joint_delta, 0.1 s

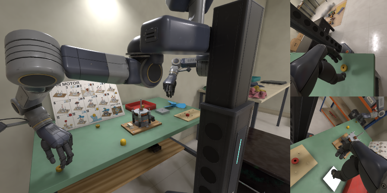R joints 72 96 -91 112 130 -76 -76, 319 -193 151, 0 0 -100, -34 94 0, 40, tips 15 19 124, 24 74 125, 6 74 125, -10 41 66, -21 39 59. L joints 92 96 -119 81 114 -97 -163, 212 507 39, 1 0 -100, 81 58 0, 38, tips 15 -20 124, 24 -73 125, 6 -74 125, -10 -40 66, -21 -39 60. Torso joints 527. Base. Camera -312 503 388, 78 -58 -26, -60 -80 -2

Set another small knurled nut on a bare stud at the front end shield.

R500500500500500500500499t500500500i500500500m500500500r500500499l501500500 L495483488493490515499492t500496500i500505500m500505500l500500499
